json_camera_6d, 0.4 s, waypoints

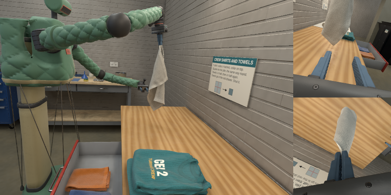R 100 -397 1293, 9 96 26, -79 -9 60, 2. L -21 -71 1741, 17 32 -93, -98 -2 -19, 45. Base. Camera 1387, 7 -97 -24
{"right": {"position": [0.100, -0.397, 1.293], "rotation": [-0.601, 0.265, -0.754, -0.794, -0.091, 0.601], "gripper": 0.002}, "left": {"position": [-0.021, -0.071, 1.741], "rotation": [0.080, -0.949, -0.306, -0.982, -0.023, -0.185], "gripper": 0.045}, "base": [0.000, 0.000, 0.000]}

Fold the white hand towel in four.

{"right": {"position": [0.104, -0.408, 1.305], "rotation": [-0.725, 0.251, -0.641, -0.682, -0.130, 0.720], "gripper": 0.000}, "left": {"position": [-0.021, -0.071, 1.741], "rotation": [0.080, -0.949, -0.305, -0.982, -0.023, -0.185], "gripper": 0.045}, "base": [0.000, 0.000, 0.000]}
